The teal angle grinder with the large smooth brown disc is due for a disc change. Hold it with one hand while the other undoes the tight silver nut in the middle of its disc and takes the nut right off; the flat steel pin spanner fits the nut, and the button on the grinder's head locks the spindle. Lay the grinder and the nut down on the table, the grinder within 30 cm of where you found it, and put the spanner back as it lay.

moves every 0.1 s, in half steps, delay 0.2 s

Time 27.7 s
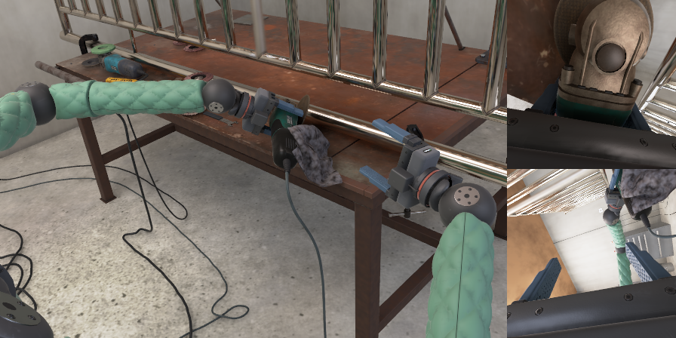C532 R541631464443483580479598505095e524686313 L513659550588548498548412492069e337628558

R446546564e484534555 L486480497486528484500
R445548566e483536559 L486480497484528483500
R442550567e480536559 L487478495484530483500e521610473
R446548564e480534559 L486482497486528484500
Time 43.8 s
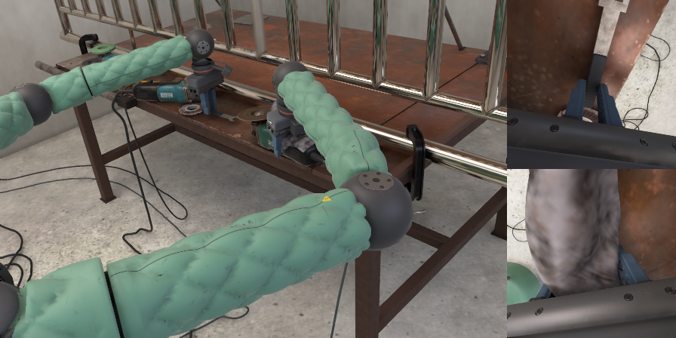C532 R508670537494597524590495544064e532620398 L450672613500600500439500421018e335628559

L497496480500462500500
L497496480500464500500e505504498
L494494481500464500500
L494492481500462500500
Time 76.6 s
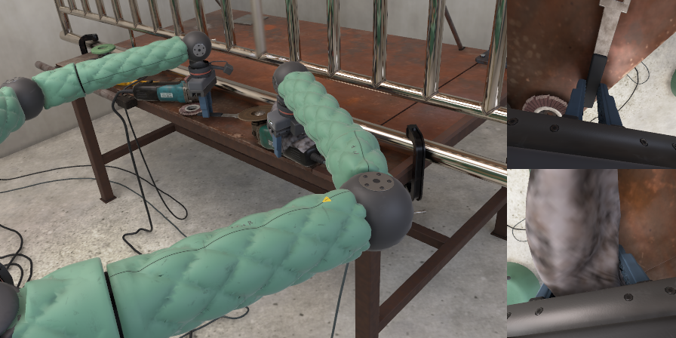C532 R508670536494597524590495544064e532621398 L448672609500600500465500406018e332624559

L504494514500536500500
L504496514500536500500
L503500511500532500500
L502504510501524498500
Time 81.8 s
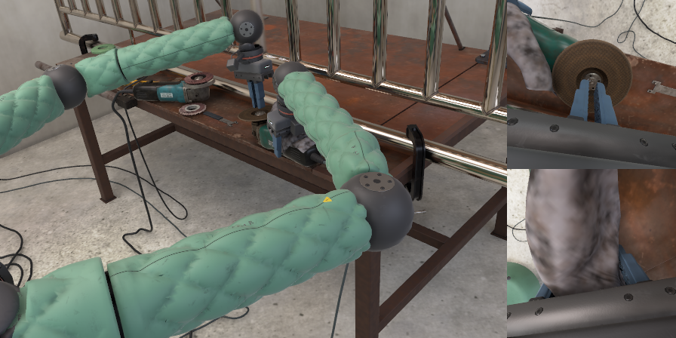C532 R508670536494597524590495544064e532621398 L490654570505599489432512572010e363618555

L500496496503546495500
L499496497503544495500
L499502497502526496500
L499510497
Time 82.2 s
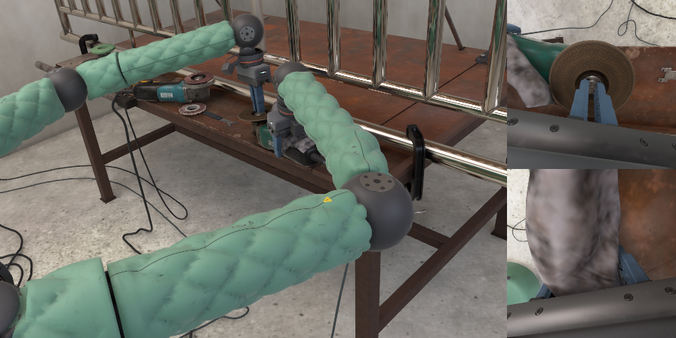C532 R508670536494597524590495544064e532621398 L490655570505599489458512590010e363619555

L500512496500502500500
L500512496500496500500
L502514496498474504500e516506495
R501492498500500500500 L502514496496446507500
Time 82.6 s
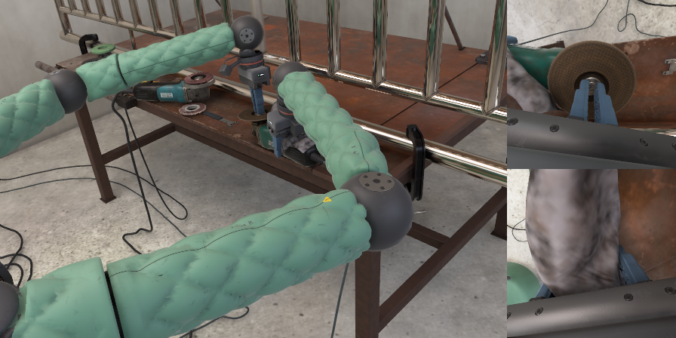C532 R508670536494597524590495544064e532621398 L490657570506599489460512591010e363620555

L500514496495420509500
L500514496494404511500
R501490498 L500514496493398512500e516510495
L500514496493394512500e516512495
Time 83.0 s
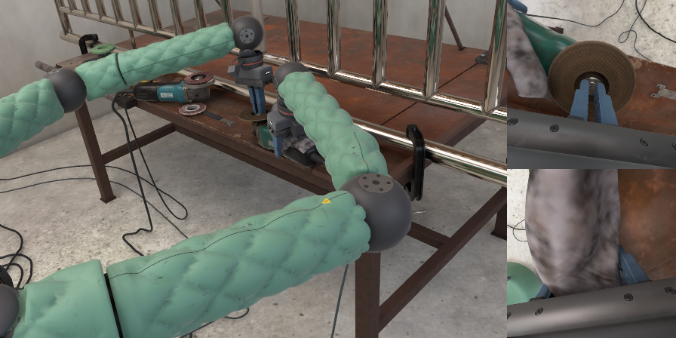C532 R508670536493597524590495544064e532621398 L490657570506599489419511557010e363620555

L500514496493394512500e516514495
L500514496493392512500e516514495
L500514496493392512500e516514495
L500514496493394512500e516514495
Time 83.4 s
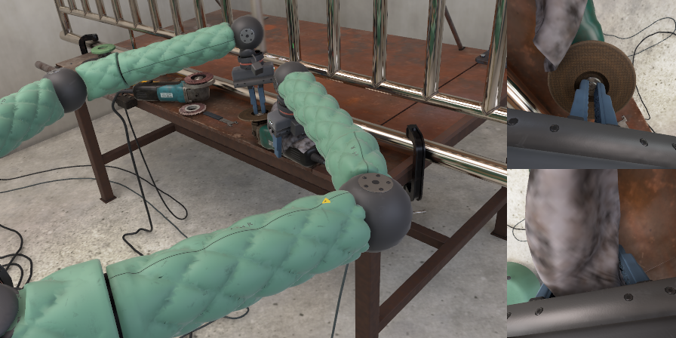C532 R508670536493597524590496544064e532621398 L490657570506599489402504483010e363619555

L498514495493392512500e514514496
L498514495493394512500e514514496
L500514496493392512500e516514495
L500514496493394512500e516514495
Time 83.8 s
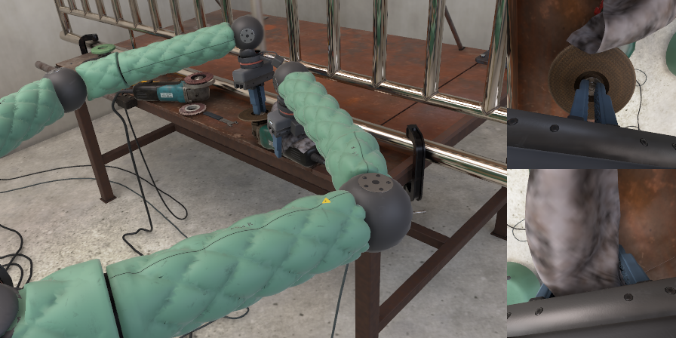C532 R508670536493597524590495544064e532621398 L490657570506599489443495418010e363619555

L499514493493392512500e518512496
L499514493493392512500e514512496
L499516493493394512500e516516495
L501516494493394512500e514518494
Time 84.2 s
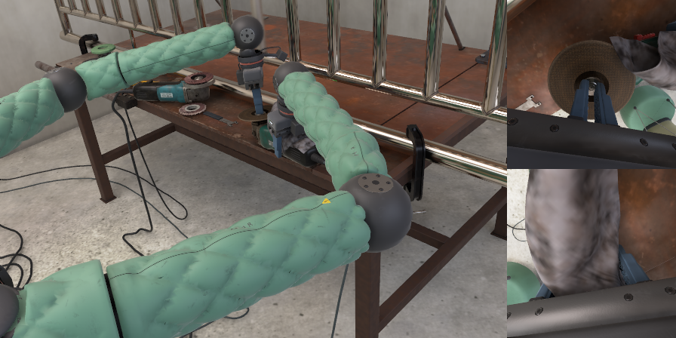C532 R508670536493597524590495544064e532622398 L490657570506599489518489402010e363619555

L501516494493394512500e514516494
L501516494492392511500e516518495
L501516494492394511500e512516495
L499516493493396512500e516516495
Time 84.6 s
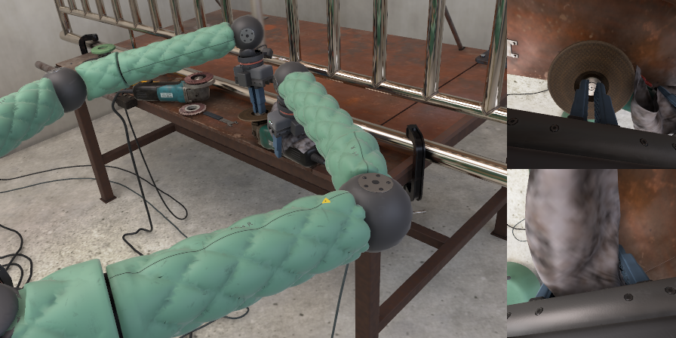C532 R508670536493597524590496544064e532621398 L490656570506599489583489445010e363619555

L501516494493394512500e516514495
L501516494493392512500e516514495
L501516494493394512500e516514495
L501516494493394512500e516514495
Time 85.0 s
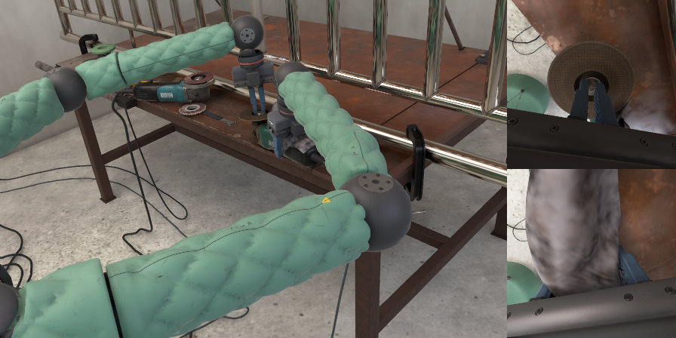C532 R508670536493597524590496544064e532621398 L490656570506599489598497520010e363619555

L501516494494396511500e514514496
L501516494494398511500e514514496
L501516494495410509500
L501514494496430507500
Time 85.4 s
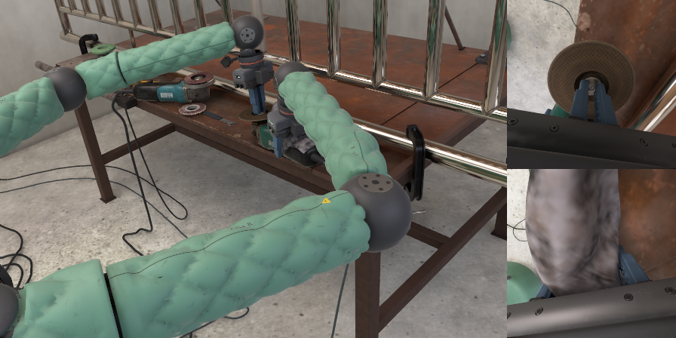C532 R508670536493597523590496544064e532621398 L490656570506599489556506583010e363618555

L500506496497462505500
L499496497
L499490497500496500500
L499488497501502498500
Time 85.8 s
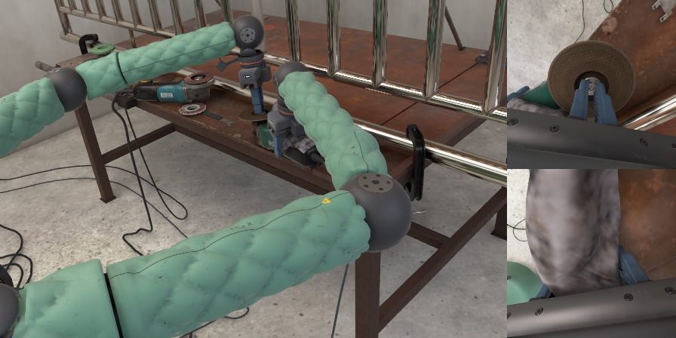C532 R508670536493597523590496544064e532621398 L490656570505599489527509596010e363619555

L497488496502526496500
L497492496503552495500
L499496497505576491500e516506495
L500498496506596489500
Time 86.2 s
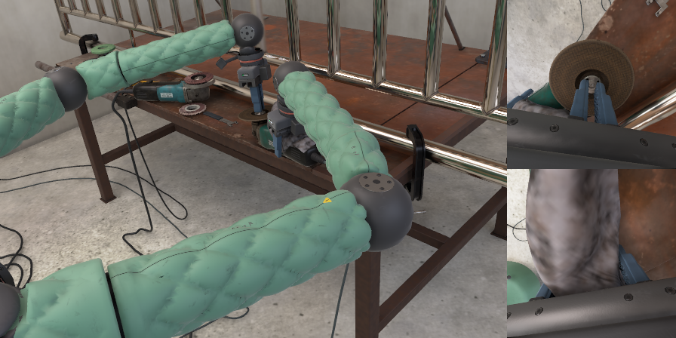C532 R508670536493597523590496544064e532621398 L490655570505599489545507589010e363619555

L499496497507604488500e514504496
L499498497506602489500
L499494497506604489500
L502496496506604489500e517510493
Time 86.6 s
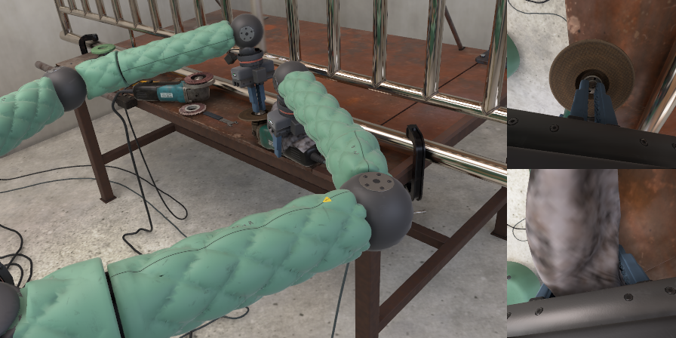C532 R508670536493597523590496544064e532621398 L490655570506599489594498535010e363618555

L501496498507604488500
L499496497507606488500e518502496
L499498497506604489500
L499496497506604489500
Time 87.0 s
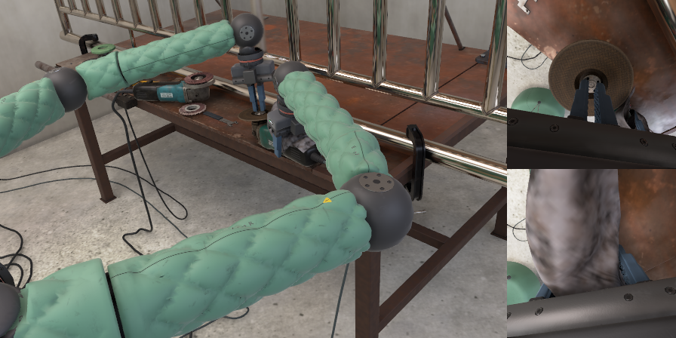C532 R508670536493597523590496544064e532621398 L490655570506599489590490459010e363618555

L499498497506604489500
L499496497507604488500e518504496
L500496496507604488500
L499494497507602488500
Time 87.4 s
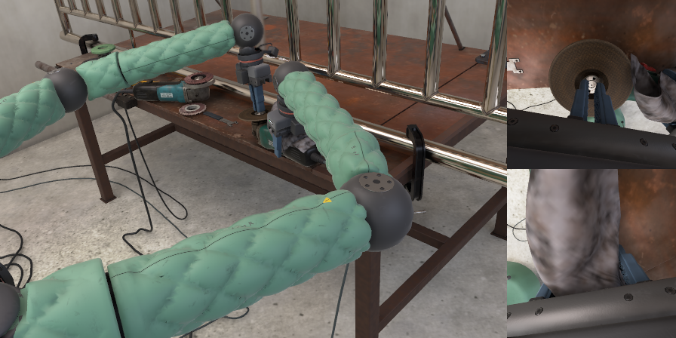C532 R508670536493597523590496544064e532621398 L490655570506599489533488406010e363619555

L499496497506604489500e519506494
L499496497506604489500
L500496496507606488500
L499498497507602488500e518504496
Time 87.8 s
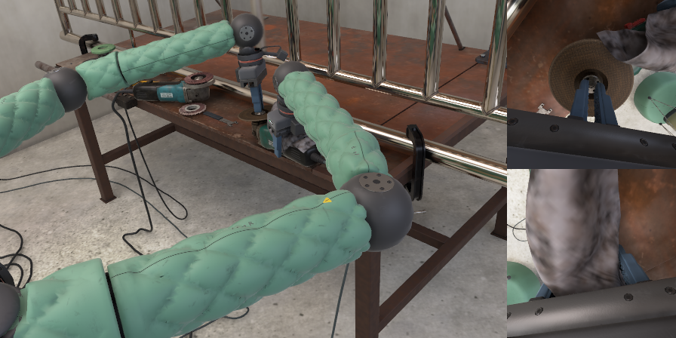C532 R508670536493597523590496544064e532621398 L490655570506599489456492410010e363619555

L499496497507602488500
L499494497507604488500
L499498497508604489500
L501496498507602490500e517506493
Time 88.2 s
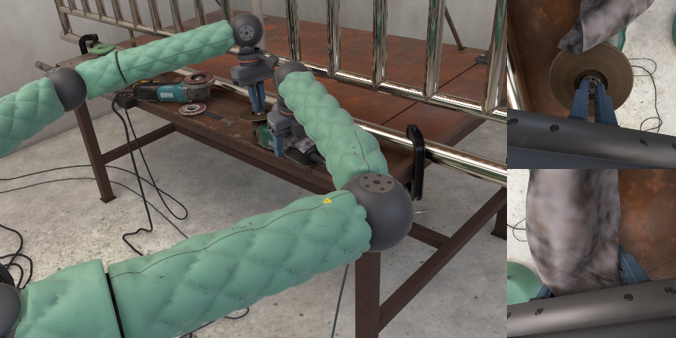C532 R508670536493597523590495544064e532621398 L490655570506599489405502468010e363619555

L499496497506606489500
L499494497507604488500e518504496
L499498497507602488500
L499496497506596489500
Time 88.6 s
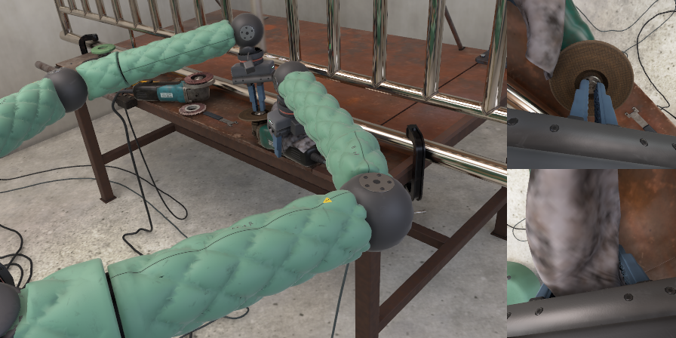C532 R508670536493597523590496544064e532621398 L490655570506599489411510544010e363619555

L500496496504562493500
hold
L499496497
hold
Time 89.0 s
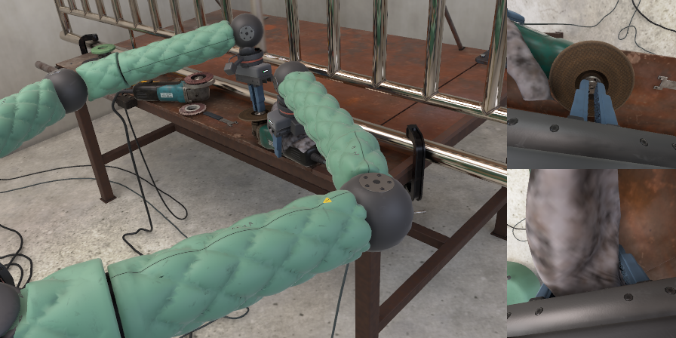C532 R508670536493597523590496544064e532621398 L490655570506599489441512580010e363620555

L499496497500504500500e516502495
L499496497501526498500e521498495
L501496498503544495500
L502502496502534496500
L500510496501512498500
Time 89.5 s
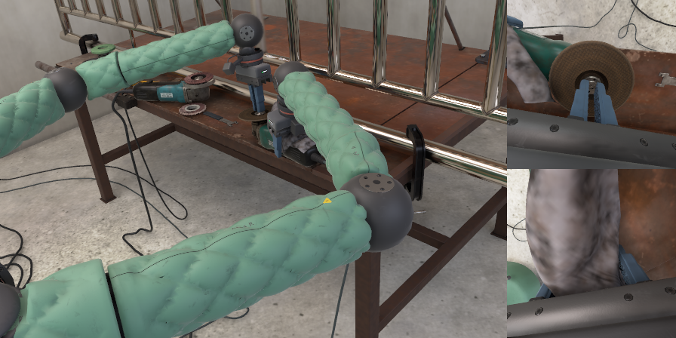C532 R508670536493597523590496544064e532621398 L490655570505599489452512587010e363619555

L500512496
L500512496500496500500
L500514496498474504500
L500514496496446507500
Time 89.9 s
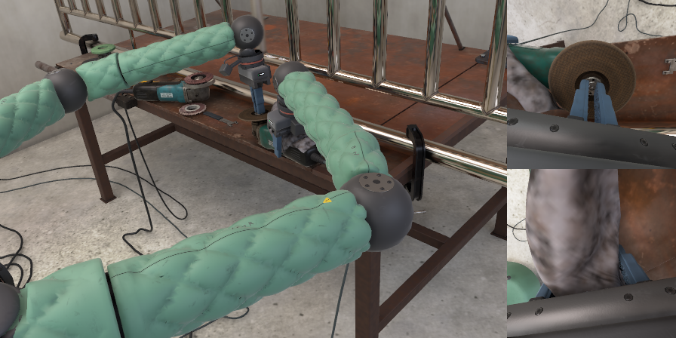C532 R508670536494597524590495544064e532621398 L490656570506599489461512591010e363620555

L500514496494420511500e514514494
L500514496493402512500e516508495
L500514496493396512500e512512495
L498514495493396512500e514512496
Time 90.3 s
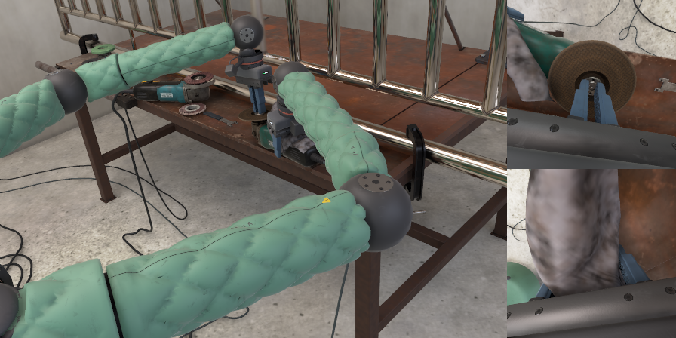C532 R508670536494597524590495544064e532621398 L490656570506599489424512564010e363619555

L498514495493394512500
L498514495493392512500
L498514495493394512500
L498514495493392512500e518510496
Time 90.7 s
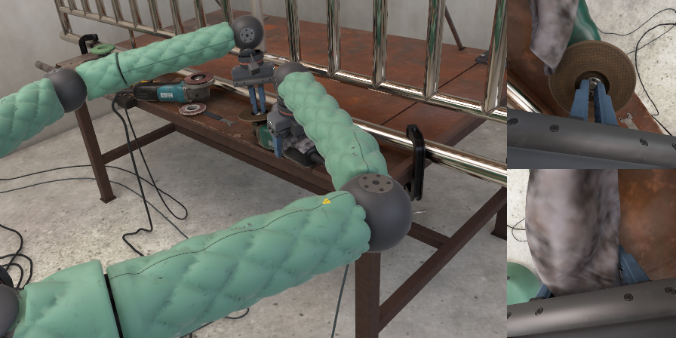C532 R508670536494597524590495544064e532621398 L490656570506599489400505493010e363620555

L500514496493394512500e516510495
L498514495493396512500e516514495
L499514493493396512500e516514495
L499514493493396512500e516514495
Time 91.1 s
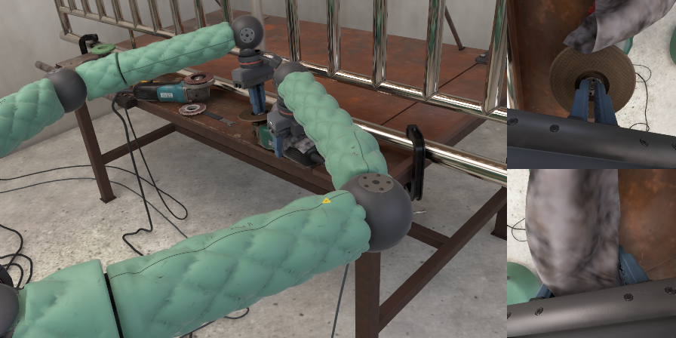C532 R508670536494597524590495544064e532621398 L490656570506599489436496424010e363620555

L499514493493394512500e516516495
L501514494493394512500e514516494
L501514494493396512500e514514494
L501516494492396511500e516514495
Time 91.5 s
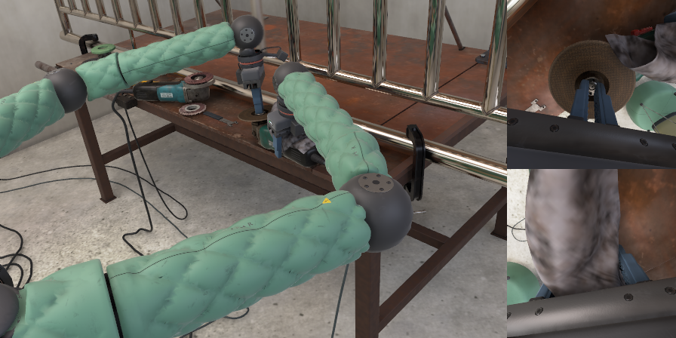C532 R508670536494597524590495544064e532621398 L490656570506599490509489401010e363620555

L501516494493396512500e514516494
L501516494493394512500e516514495
L501516494493392512500e512514495
L501516494493394512500e516516495
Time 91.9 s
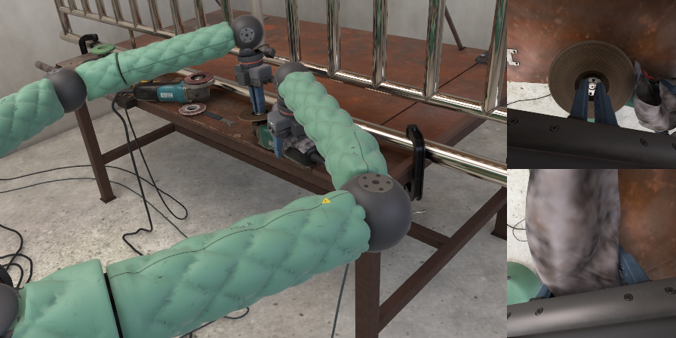C532 R508670536493597523590496544064e532621398 L490656570506599489577489437010e363619555

L501516494493396512500e514518494
L501516494493394512500e516516495
L501516494494394511500e514514496
L501516494494392511500e514518496
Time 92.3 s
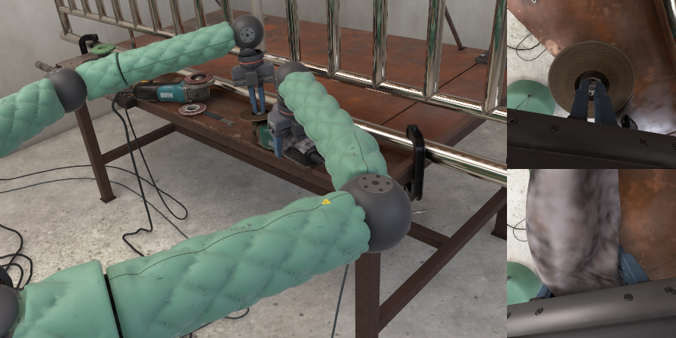C532 R508670536493597523590496544064e532621398 L490656570505599489599496510010e363619555

L500516496493394512500e512514495
L501516494493398512500
L500516496495412509500
L500514496496430507500
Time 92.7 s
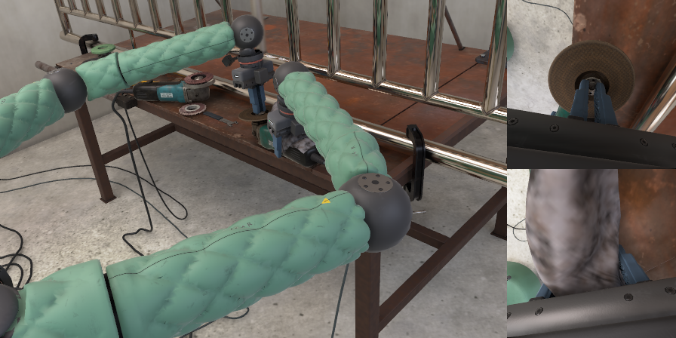C532 R508670536493597523590496544064e532621398 L490656570505599489564505577010e363619555

L500506496497460505500
L499496497
L499490497
L499488497501502498500
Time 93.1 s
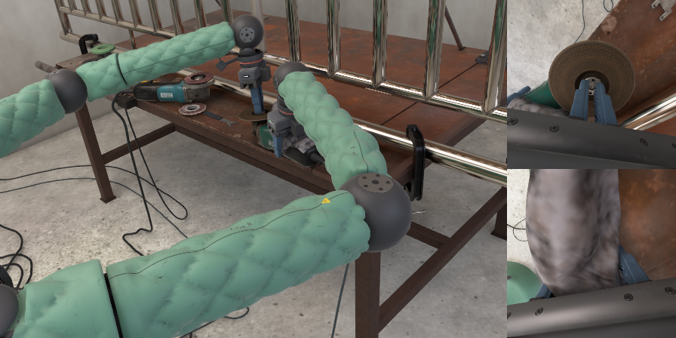C532 R508670536493597523590496544064e532621398 L490656570505599489527509596010e364620555

L497488496502524496500
L497492496503548495500e518498496
L499496497504572493500e519502494
L501496498506588489500
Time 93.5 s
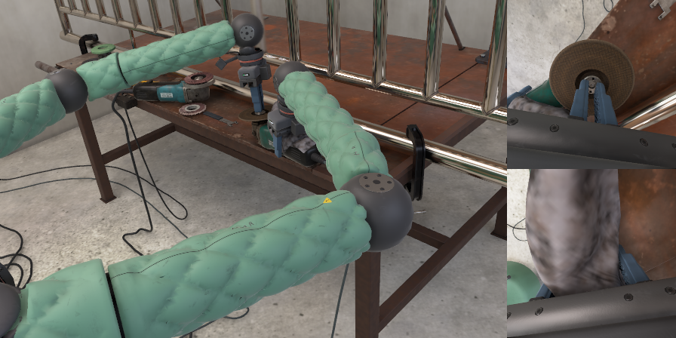C532 R508670536493597523589496544064e532621398 L490655570506599489538508592010e363619555

L499498497506592489500e516508495
L499498497506596489500
L499494497506596489500
L499496497506596489500e516504495
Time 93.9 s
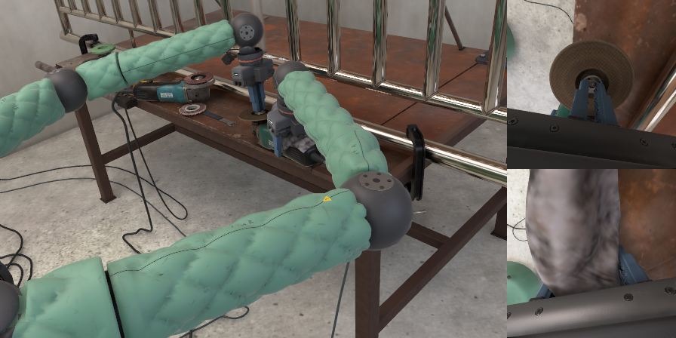C532 R508670536493597523590496544064e532621398 L490655570506599489587501550010e363619555

L499496497506596489500
L499496497506598489500
L500498496506594489500e516504495
L500498496506592489500
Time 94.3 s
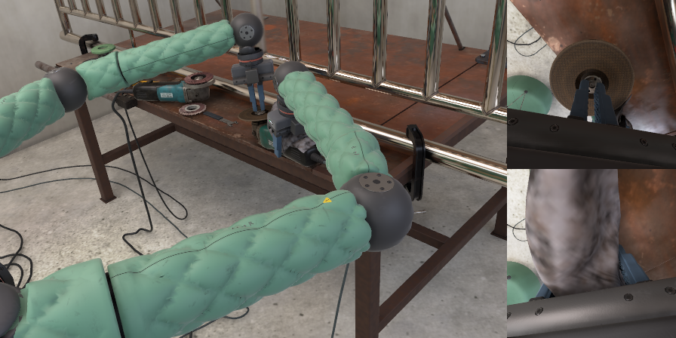C532 R508670536493597523590495544064e532621398 L490655570506599489597492479010e363619555

L499494497505580491500
L499498497504562493500
L501502498502534496500
L500510496
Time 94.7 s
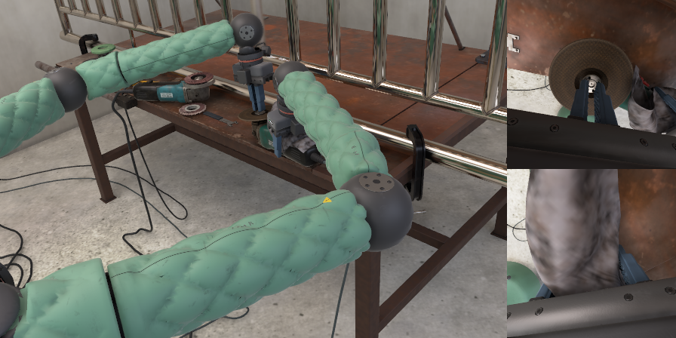C532 R508670536493597523590495544064e532621398 L490655570506599489565488425010e363619555

L500512496
L500512496500496500500
L500514496499476502500
L500514496497450505500e518510496
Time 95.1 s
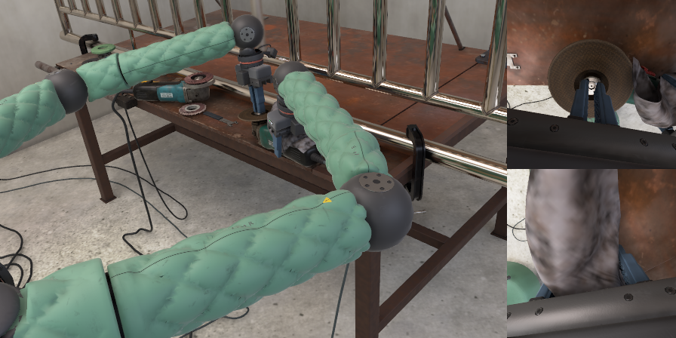C532 R508670536494597524590495544064e532621398 L490656570506599489557488419010e363620555

L500514496495426509500e518506496
L500514496494410511500
L500514496493402512500
L500514496493400512500
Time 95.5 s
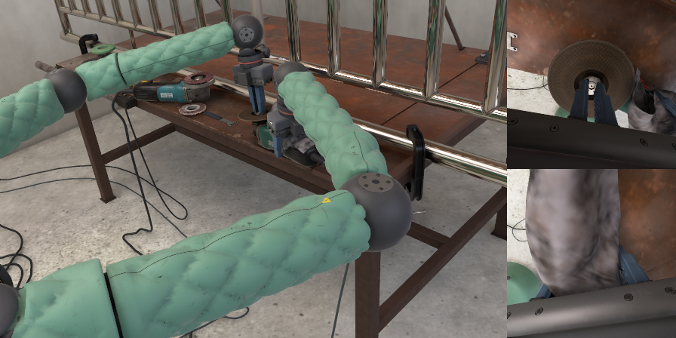C532 R508670536493597524590495544064e532621398 L490656570506599489585489449010e363620555

L500514496494402511500e514512496
L500514496494404511500e514510496
L498514495494402511500e514514496
L500514496493400512500e514516494
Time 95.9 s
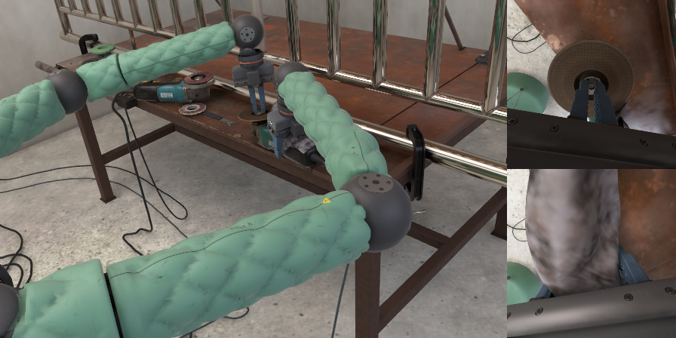C532 R508670536493597524590495544064e532621398 L490656570506599489598496519010e363620555

L500514496493400512500e516510495
L498514495494404511500
L498514495495420509500
L498514495496438507500
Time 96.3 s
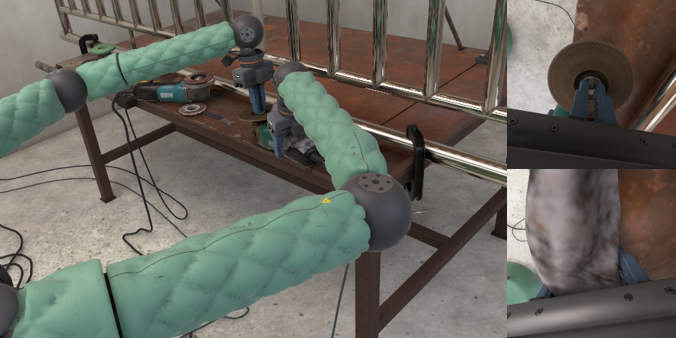C532 R508670536493597524590495544064e532621398 L490656570506599489560505580010e363620555

L500514496497462505500
hold
hold
hold
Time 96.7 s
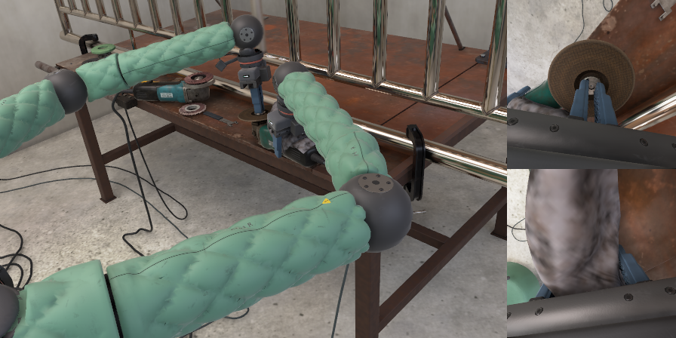C532 R508670536494597524589495544064e532621398 L490656570506599489527509596010e363620555

L498504495
L497496496
L497490496
L499488497500502500528
L499488497502526496500
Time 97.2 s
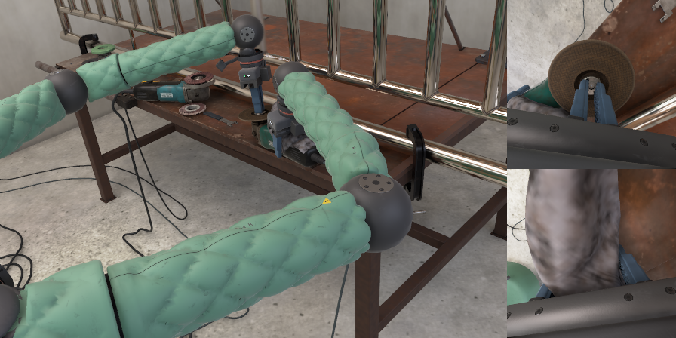C532 R509670536493597524589495545064e532621398 L490656570506599489527509596010e363620555

L499492497504554493500e518500496
L499496497505578491500e516502495
L499496497506596489500
L499498497507606488500e516508495
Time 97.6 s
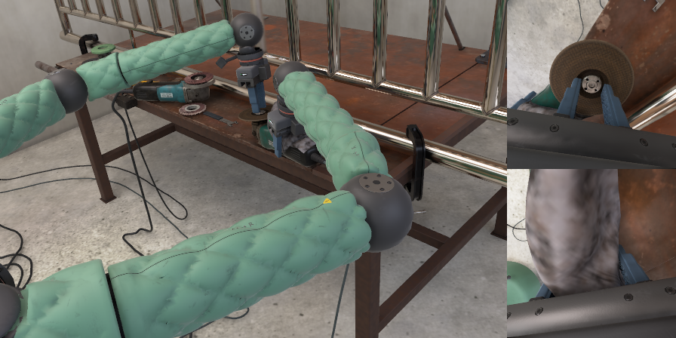C532 R508670536493597523590496544064e532621398 L490655571506599489552506585038e363619555

L499496497507606488500
L499494497506604489500
L500498496506606489500e519504494
L500496496507608488500
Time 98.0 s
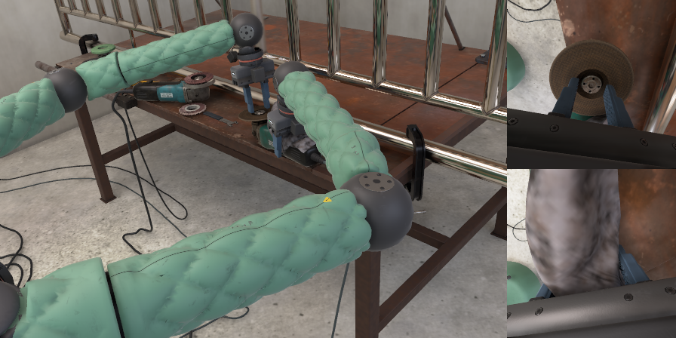C532 R508670536493597523590496544064e532621398 L490655571506599489597497524038e363620555

L499494497507602488500
L499496497506588489500
L499498497504568493500e516502495
L499496497502538496500
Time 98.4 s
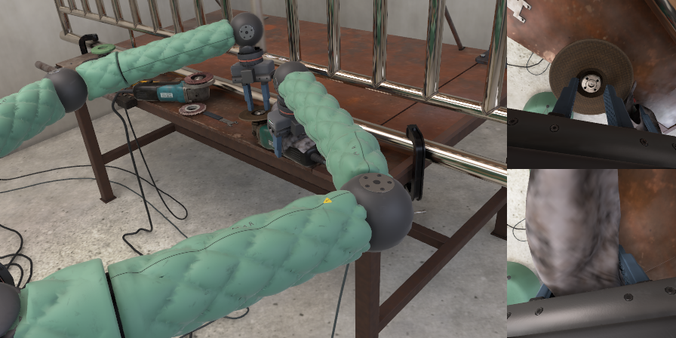C532 R508670536493597523590496544064e532621398 L490655570506599489585489449038e363620555

hold
hold
hold
hold
